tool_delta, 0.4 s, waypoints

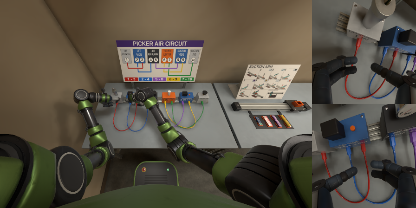R -158 667 458, -13 94 30, 98 17 -9, 27, tips 0 -22 130, 12 21 131, -12 22 130. L -320 667 460, 22 92 32, 94 -28 17, 27, tips 0 23 129, 12 -22 130, -12 -22 130. Base. Head 0 56. Camera 773, 0 83 56, 100 0 0

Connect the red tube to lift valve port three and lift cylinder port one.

R458515419499499500499t500499500i500500500m500500500 L451526426500501498499t500501500i500500500m500500500
